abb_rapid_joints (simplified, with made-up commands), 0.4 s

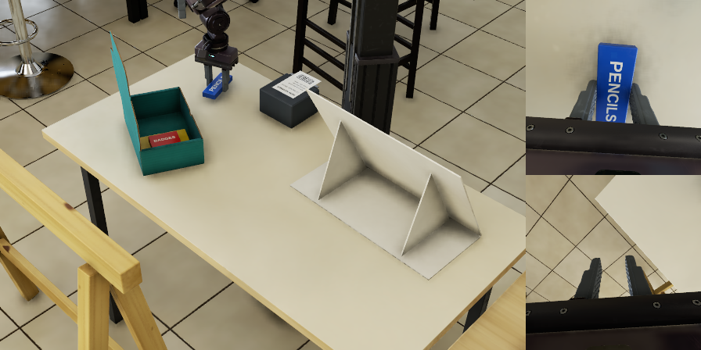R joints 72 54 -106 103 -62 -17 136, 400 -244 141, 0 1 -100, -1 100 1, 30. L joints 59 4 -117 78 -56 -25 42, 316 -21 25, 0 1 -100, 85 -52 0, 39. Torso joints 901. Base. Camera 404 1811 1240, -9 -76 -65, -99 12 0
T_ROB_R: MoveAbsJ [71.9,53.7,-105.8,103.0,-61.9,-17.0,135.9], v10, fine, tool0;
T_ROB_R: g_MoveTo 29.6;
T_ROB_L: MoveAbsJ [58.9,3.7,-116.6,77.6,-55.8,-24.9,42.2], v10, fine, tool0;
T_ROB_L: g_MoveTo 38.7;
Set_torso [900.6];
Set_base [0.0,0.0,0.0];

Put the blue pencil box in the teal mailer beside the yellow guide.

T_ROB_L: MoveAbsJ [61.8,12.0,-107.6,86.7,-64.9,-26.5,67.4], v200, fine, tool0;
T_ROB_L: g_MoveTo 34.0;
Set_base [0.0,-0.1,0.0];
